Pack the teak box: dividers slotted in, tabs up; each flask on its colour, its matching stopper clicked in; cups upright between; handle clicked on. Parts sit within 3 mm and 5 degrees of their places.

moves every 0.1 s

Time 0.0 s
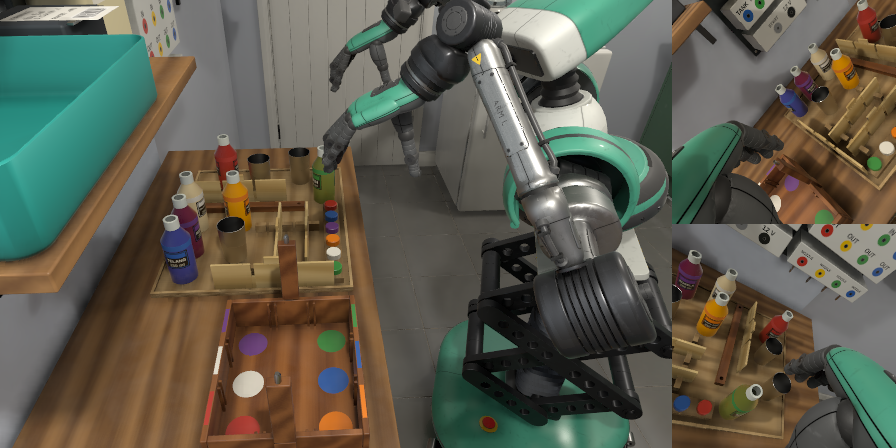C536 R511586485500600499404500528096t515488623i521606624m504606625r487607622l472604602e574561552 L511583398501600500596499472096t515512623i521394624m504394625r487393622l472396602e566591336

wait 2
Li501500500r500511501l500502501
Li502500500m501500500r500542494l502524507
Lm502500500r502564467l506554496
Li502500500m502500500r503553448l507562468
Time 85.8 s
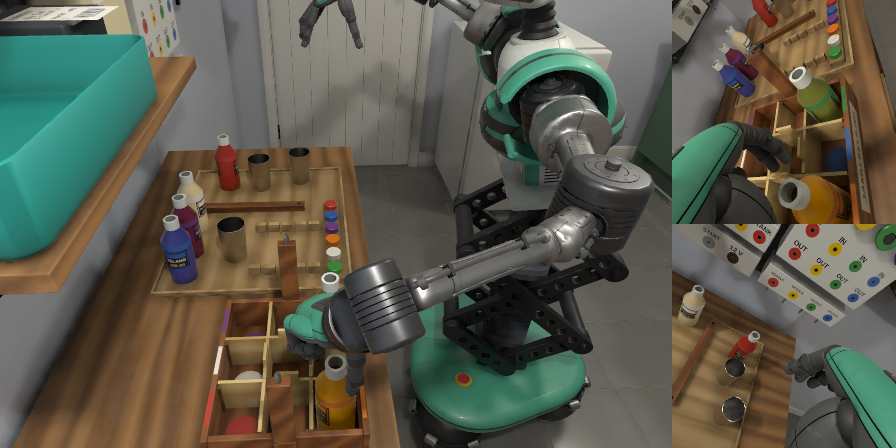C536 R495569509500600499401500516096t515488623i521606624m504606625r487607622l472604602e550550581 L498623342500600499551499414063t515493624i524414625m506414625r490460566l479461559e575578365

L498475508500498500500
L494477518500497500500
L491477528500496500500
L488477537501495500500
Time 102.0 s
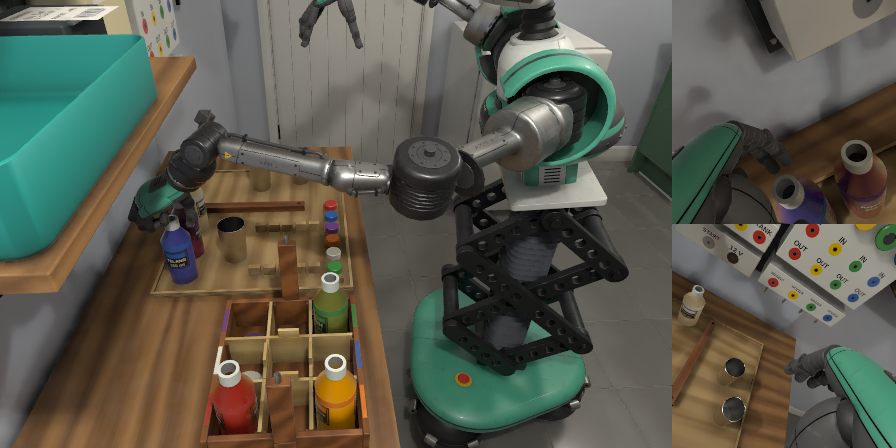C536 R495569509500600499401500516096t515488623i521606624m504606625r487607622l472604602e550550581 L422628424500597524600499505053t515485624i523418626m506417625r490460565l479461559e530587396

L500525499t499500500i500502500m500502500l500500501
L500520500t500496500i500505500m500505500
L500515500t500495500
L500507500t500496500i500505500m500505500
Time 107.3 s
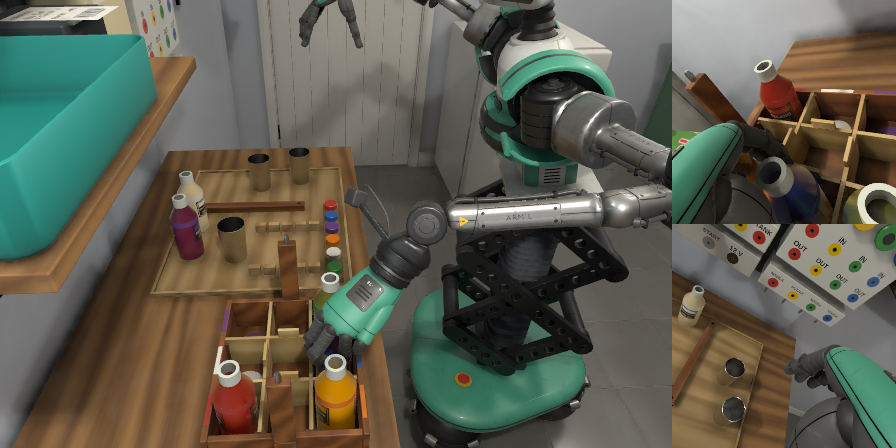C536 R495569509500600499401500516096t515488623i521606624m504606625r487607622l472604602e550550581 L498635361484597517570499571049t515485624i524421625m506421625r490457556l478458551e608574367

Lt500501500i500498500m500498500
Lt500502500i500498500m500498500
Lt500506500i500494500m500494500r500501501l500501501
Lt500508500i500494500m500494500r500501502l500502504
Lt500505500i500496500r500502506l500501503
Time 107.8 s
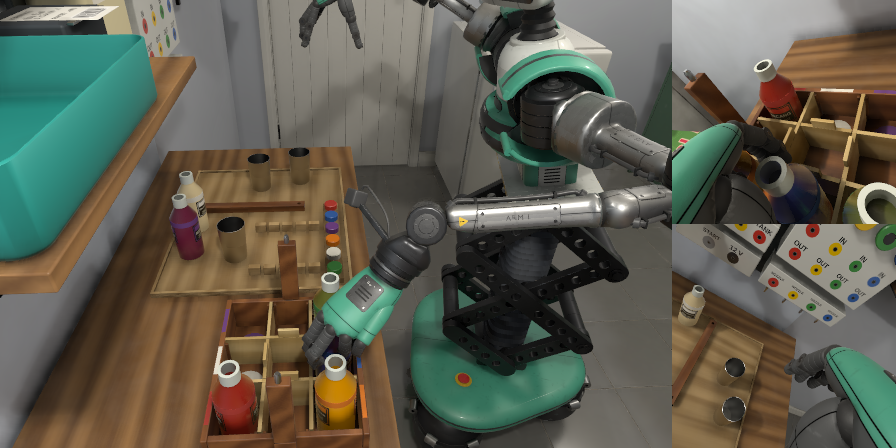C536 R495569509500600499401500516096t515488623i521606624m504606625r487607622l472604602e550550581 L498635361484597517570499571062t515492624i524415625m506415625r490458558l478460553e608574367

L500500500r500501504l501501506
Lt500499500r500503504
Lr500502503l501501504
Lr500501503l500500502
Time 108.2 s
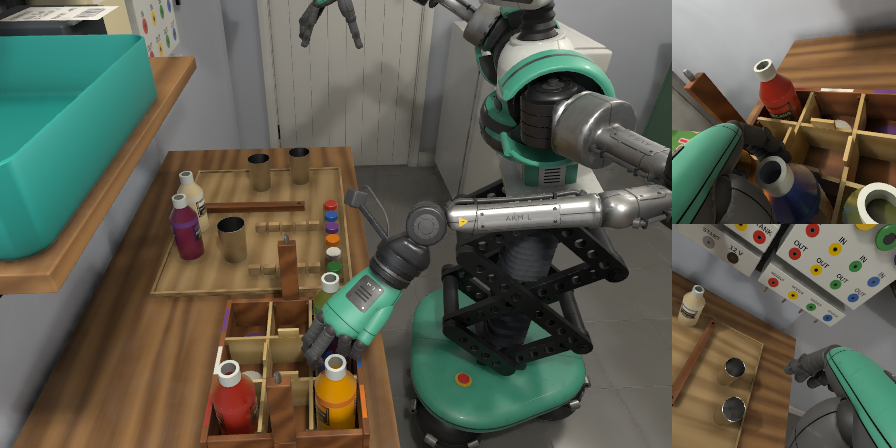C536 R495569509500600499401500516096t515488623i521606624m504606625r487607622l472604602e550550581 L498635361484597517570499571063t515492624i524414625m506414625r490461562l479461558e608574367

Ll500500501
Ll500500501
L500498500r500499502
L500489500
L501478500
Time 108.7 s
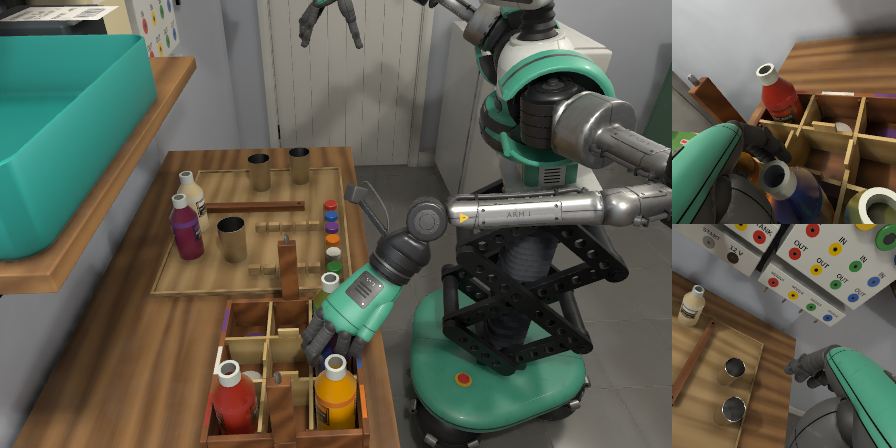C536 R495569509500600499401500516096t515488623i521606624m504606625r487607622l472604602e550550581 L498632361484597517570499571063t515492624i524414625m506414625r490460566l479461560e608574367

L501471500
L500470500
L500475501e501502500
L499480502e500504499
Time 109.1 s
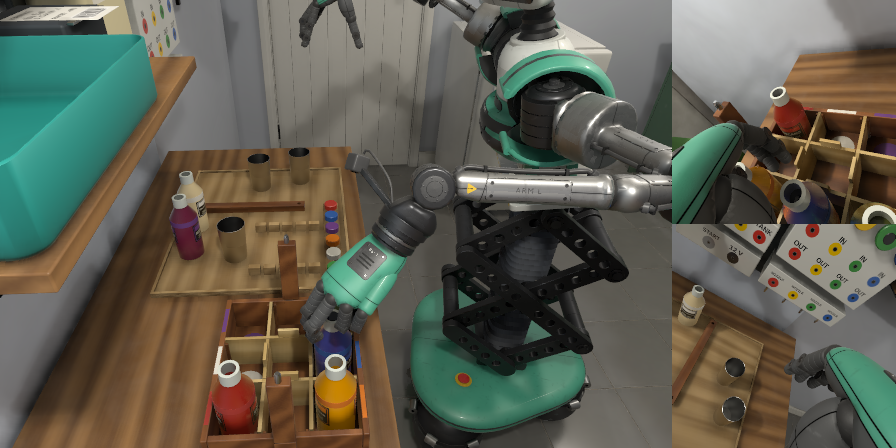C536 R495569509500600499401500516096t515488623i521606624m504606625r487607622l472604602e550550581 L498621361484597517570499572063t515492624i524414625m506414625r490460566l479461560e609574367

L496483506
L493484512
L489483521
L485480528
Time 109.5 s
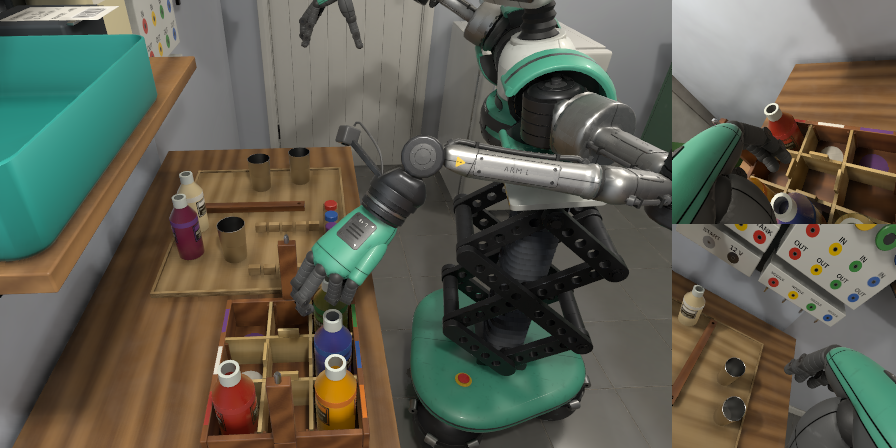C536 R495569509500600499401500516096t515488623i521606624m504606625r487607622l472604602e550550581 L494613368484597517570499571063t515492624i524414625m506414625r490460566l479461560e605574366

L480481535
L476484540
L473491543
L472498544
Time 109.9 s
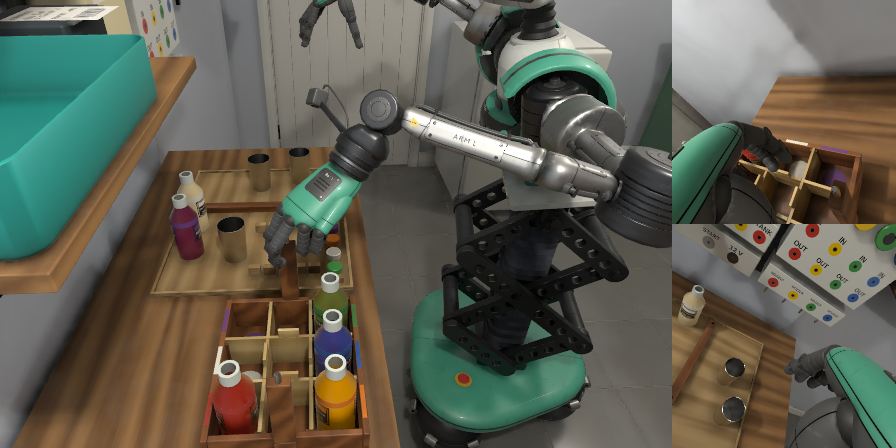C536 R495569509500600499401500516096t515488623i521606624m504606625r487607622l472604602e550550581 L484608382484597517570499572063t515492624i524414625m506414625r490460566l479461560e590575364

L470502544501500500500
L469502544
L467502542499500499500
L465502540498499498500
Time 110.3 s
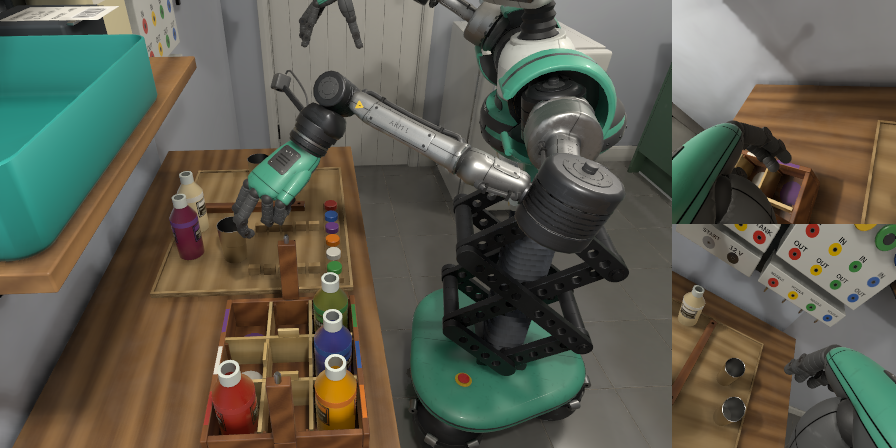C536 R495569509500600499401500516096t515488623i521606624m504606625r487607622l472604602e550550581 L468609403485598517570498572063t515492624i524414625m506414625r490460566l479461560e568579367

L463503539497499497500e444509526
L461505538496499497500e445506532
L460506537495499496500
L460508536495499496500
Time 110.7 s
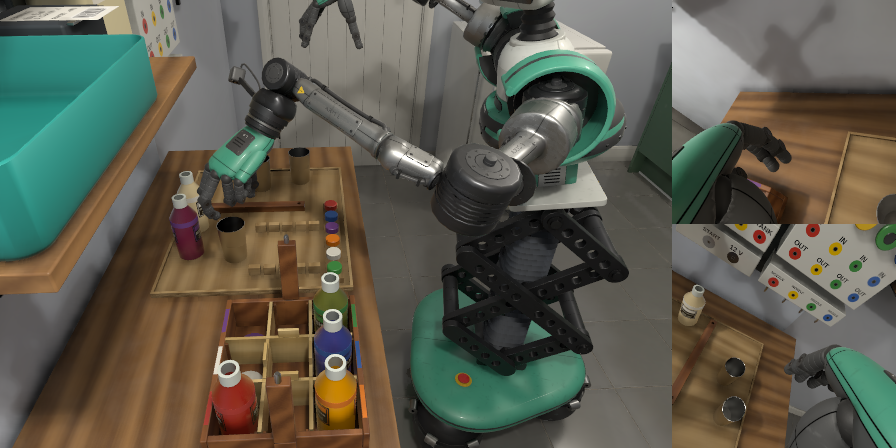C536 R495569509500600499401500516096t515488623i521606624m504606625r487607622l472604602e550550581 L451611418491599511568498573063t515492624i524414625m506414625r490460566l479461560e543583380

L460508536495500496500
L460509535494499496500t500502500i500498500m500498500
L460510534495499496500
L462510532496499496500
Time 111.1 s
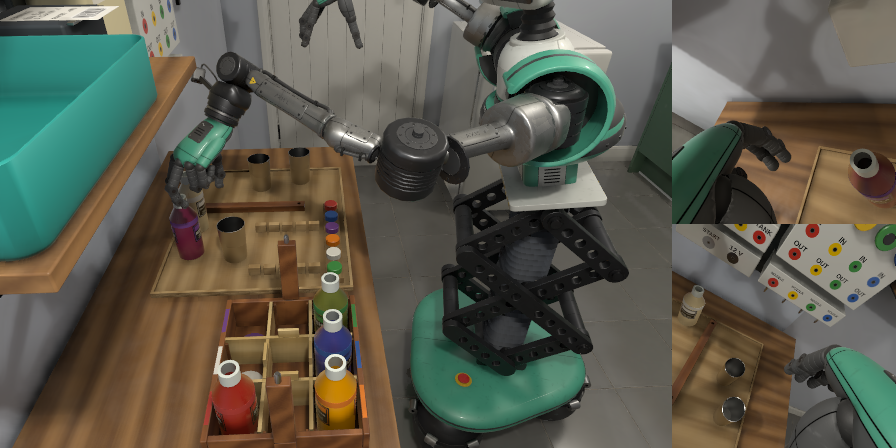C536 R495569509500600499401500516096t515488623i521606624m504606625r487607622l472604602e550550580 L434615432499600503567498574066t515493624i524413625m506413625r490460566l479461560e525583402

L466510528496500497500
L471509524497500499500
L478507518498500500500
L484505512
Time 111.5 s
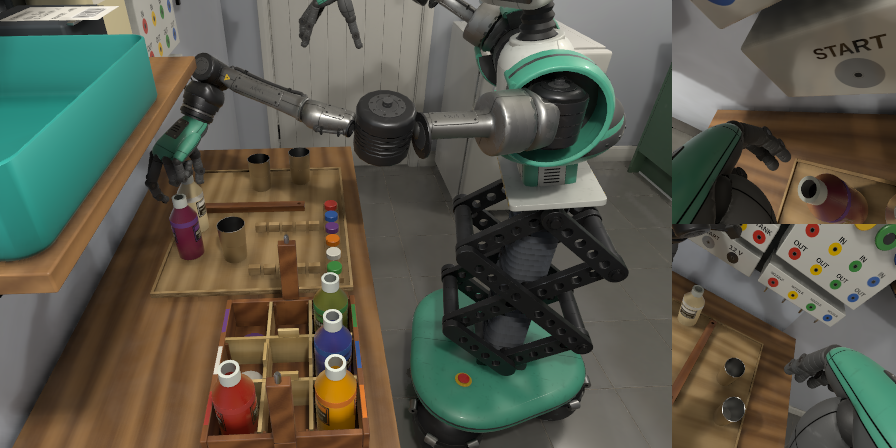C536 R495569509500600499401500516096t515488623i521606624m504606625r487607622l472604602e550550580 L422618442502600499567499574066t515494624i524413625m506412625r490460566l479461560e517581425

L491503505
hold
hold
hold
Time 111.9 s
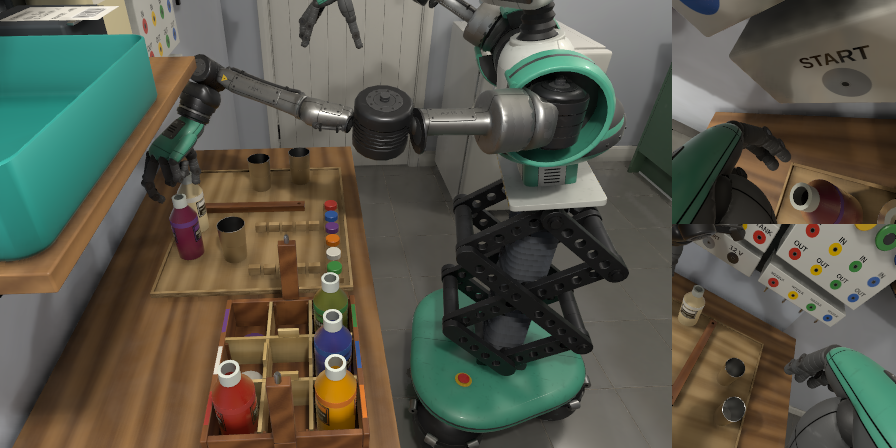C536 R495569509500600499401500516096t515488623i521606624m504606625r487607622l472604602e550550581 L421619442501600499567500574066t515494624i524413625m506412625r490460566l479461560e517581429

L500500500500500500500
hold
L500503501t500499500i500501500m500501500
L500510500t500492500i499505500m500504500r500500499l500500499
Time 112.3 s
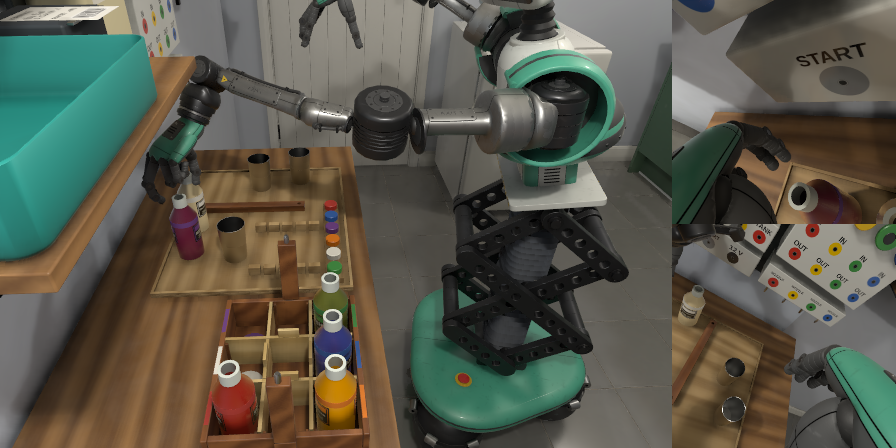C536 R495569509500600499401500516096t515488623i521606624m504606625r487607622l472604602e550550581 L421620442501600499567500574066t515494624i524413625m506413625r490460566l479461560e517581429

L500518500t500498500i500503500m500502500r499500500l501500500
L500523499t500493500i500504500m500503500e500508499
L500525500t500501500i501500500m500501500r500500501l500500501e501508499
L500525500t500501500i500499500e501509500
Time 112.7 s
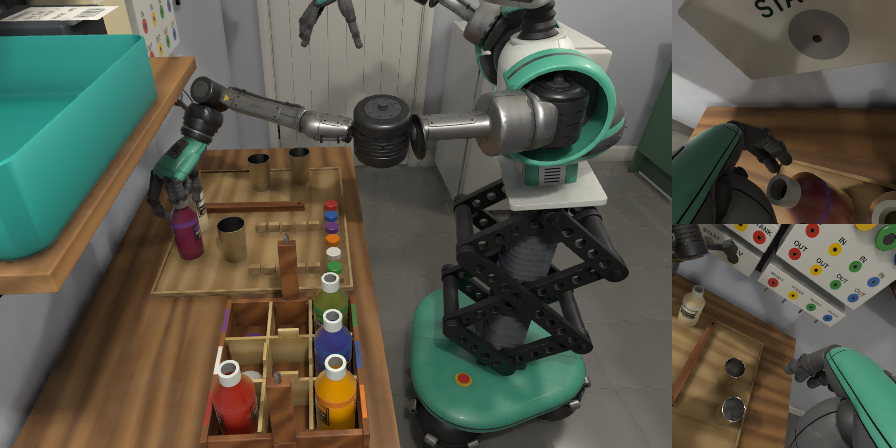C536 R495569509500600499401500516096t515488623i521606624m504606625r487607622l472604602e550550581 L421629442501600499567500574057t515488624i524417625m506416625r490460566l479461560e517584429

L500522500t500497500i500505500m500505500
L500517500
L500510500m500505500l500500499
L501504500t500496500i500505500m500505500
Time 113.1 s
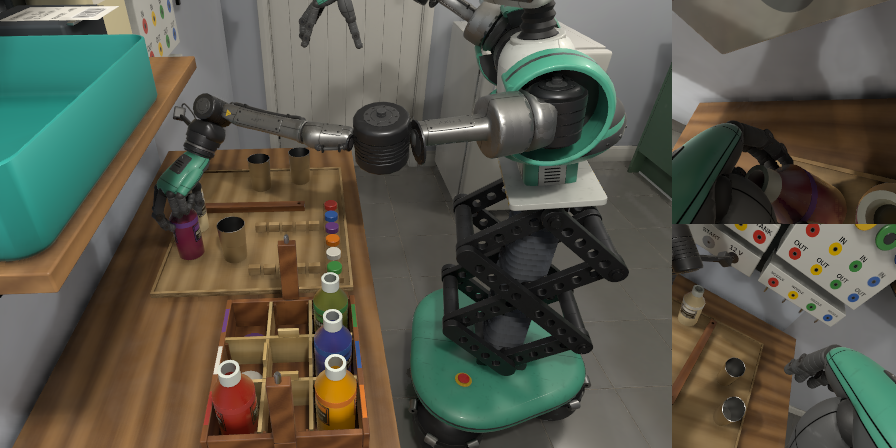C536 R495569509500600499401500516096t515488623i521606624m504606625r487607622l472604602e550550581 L421637442501600499567500574051t515486625i524421625m506420625r490460566l478461560e517588429

Lt500501500i499500500m500501500
Lt500491499i499504500m500503500r500500499
Lt501481497i499508499m500507498r500500497l501500497
Lt502473494i499513498m500511497
L500500499m500512497r500500497
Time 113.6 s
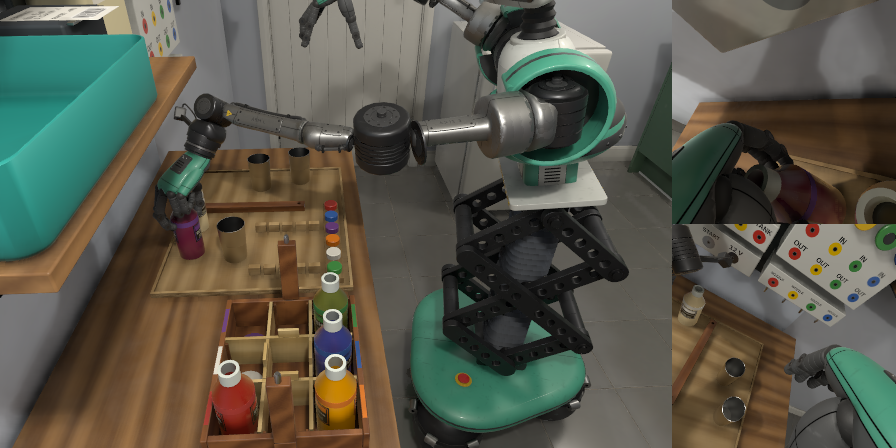C536 R495569509500600499401500516096t515488623i521606624m504606625r487607622l472604602e550550581 L421637442501600499567500574047t515484624i524422625m506422625r490460564l479461557e517588429

Lt502474494i499515498m500514497r500500497l501499498
Lr500500497l501499498
Lr500500497l500500498
L500498500t502474494r500500497l500500498
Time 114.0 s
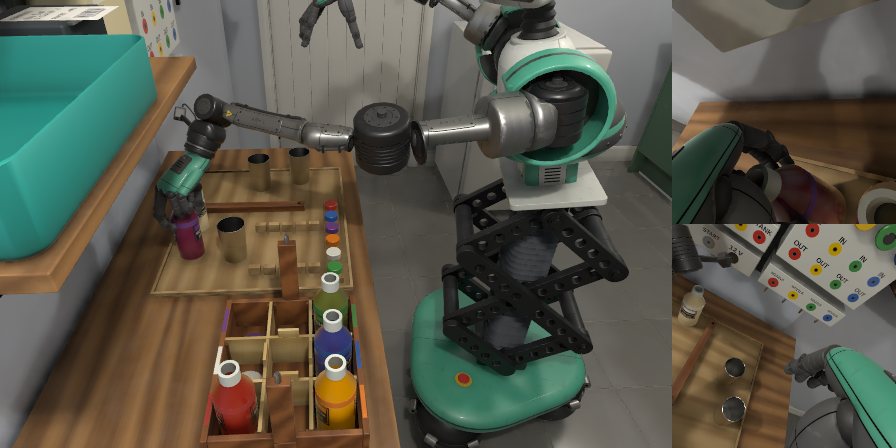C536 R495569509500600499401500516096t515488623i521606624m504606625r487607622l472604602e550550581 L421637442501600499567500574046t515484624i524423626m507423625r490460561l479460555e517588429

L502489499
L504479497r500499497l500499498
L508473491
L512475484
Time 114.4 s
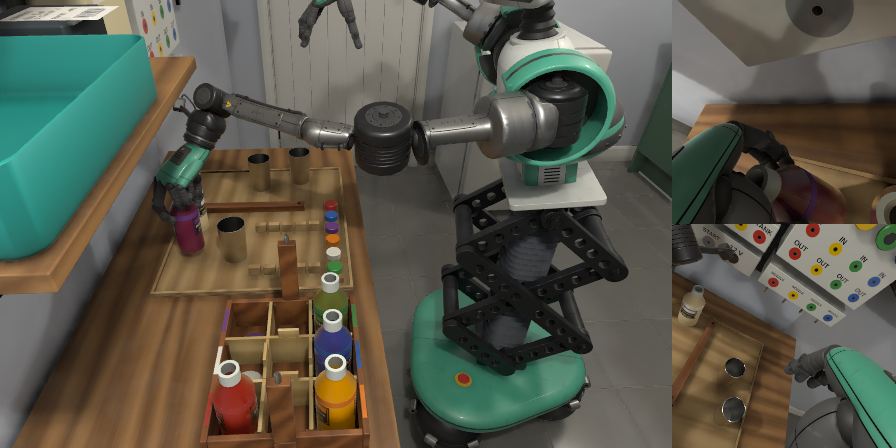C536 R495569509500600499401500516096t515488623i521606624m504606625r487607622l472604602e550550581 L422630440501600499567500574046t515484624i524423626m507423625r491459558l479459553e518586424

L515481473r499499499l500499499
L517486465
L523489461e516498453
L530487461t503474494r500499499l500500499e521497451
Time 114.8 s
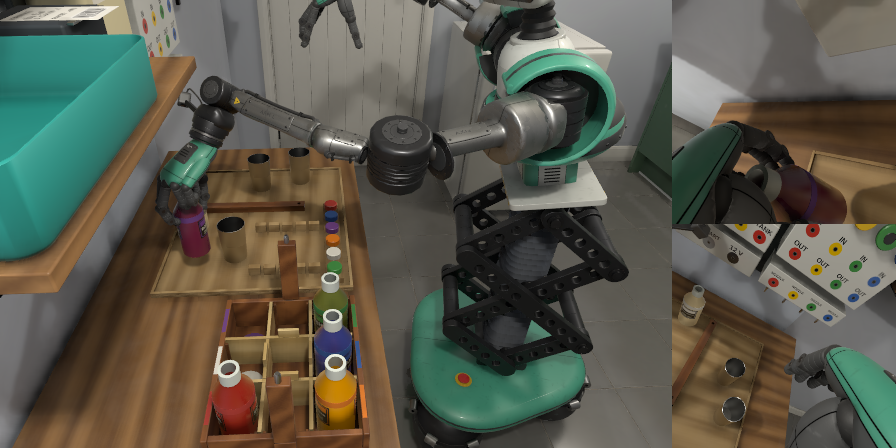C536 R495569509500600499401500516096t515488623i521606624m504606625r487607622l472604602e550550581 L430624427501600499567500574046t515484624i524423626m507423625r490459557l478458552e523585407

L536484464e526497452
L539481467e529497456
L539482466500499499500e531496460
L536483462e532494464
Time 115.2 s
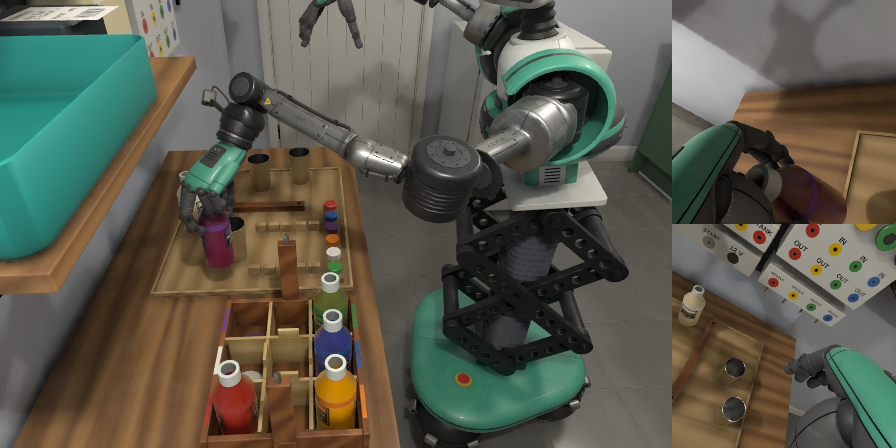C536 R495569509500600499401500516096t515488623i521606624m504606625r487607622l472604602e550550581 L447617412501600499567500575046t515484624i524423626m507423625r490458556l478459551e536584387

L530487457e534495467
L525490454e533496472
L521493454e532496476
L517494456
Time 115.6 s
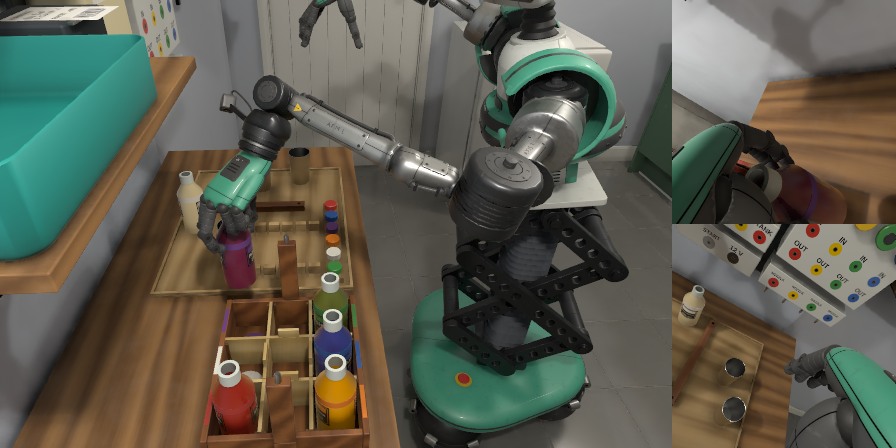C536 R495569509500600499401500516096t515488623i521606624m504606625r487607622l472604602e550550581 L458613393501600500566499575046t515484624i524423626m507423625r490458556l478459551e550582375

L513496463
L509497471
L506502481
L504504490
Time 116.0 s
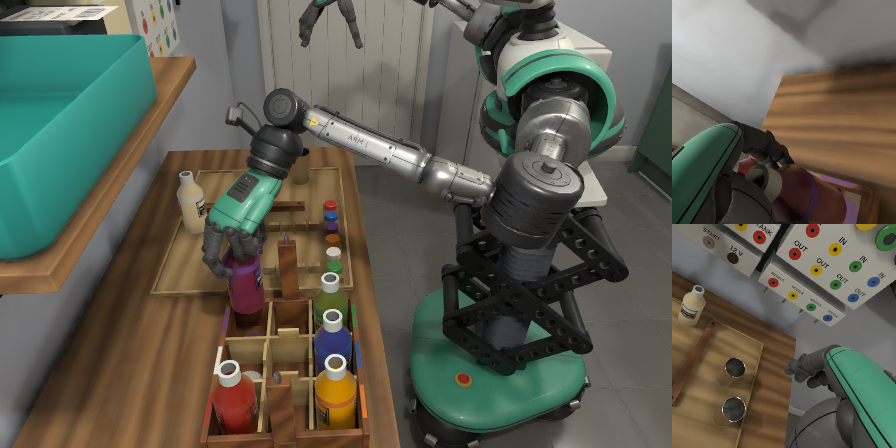C536 R495569509500600499401500516096t515488623i521606624m504606625r487607622l472604602e550550581 L463613381502600500566499575046t515484624i524423626m507423625r490458556l478459551e559581371

L502503496
hold
hold
hold
L499500500
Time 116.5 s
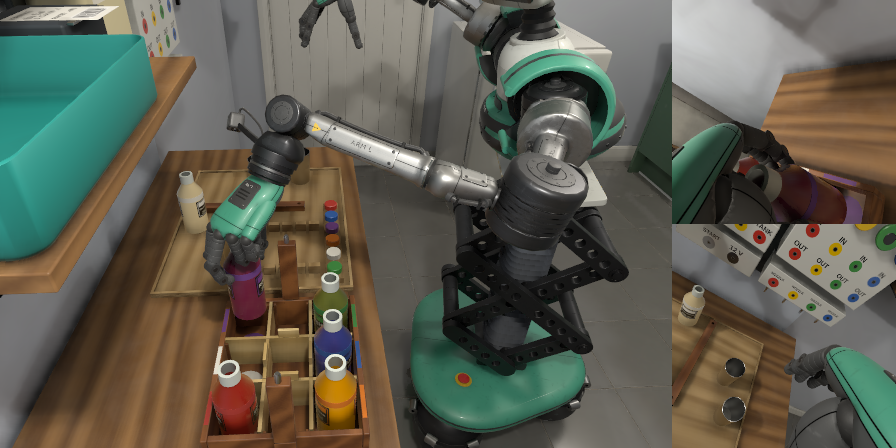C536 R495569509500600499401500516096t515488623i521606624m504606625r487607622l472604602e550550581 L464614379502600500566499575046t515484624i524423626m507423625r490458556l478459551e559581370

L497503499
L498508499
L499512499
L500517500
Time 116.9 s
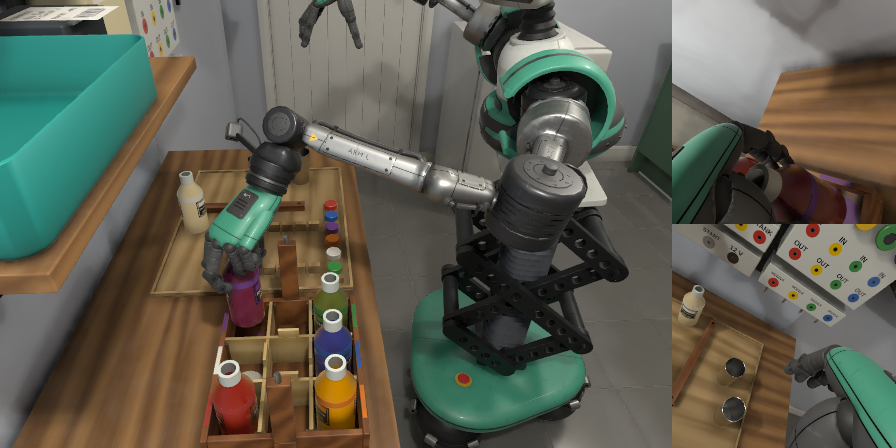C536 R495569509500600499401500516096t515488623i521606624m504606625r487607622l472604602e550550581 L462619379502600500566499575046t515484624i524423626m507423625r490458556l478459551e559582371

L501521500
L501523501
L501522501
L500520500
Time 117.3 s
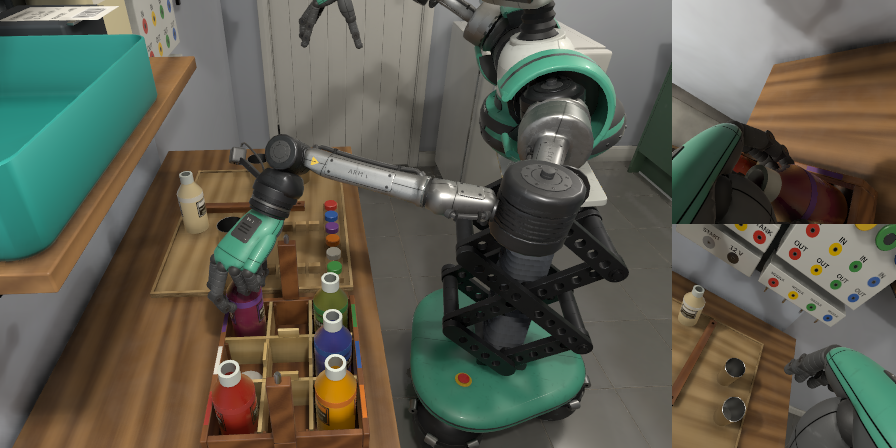C536 R495569509500600499401500516096t515488623i521606624m504606625r487607622l472604602e550550581 L463629379502600500566499575046t515484624i524423626m507423625r490458556l478459551e560583370

L500517500
L500512500500499501500
L501509501t503480496i498510498m499510497r500499500
L501504501500500500500t501493499i499503499m500503499
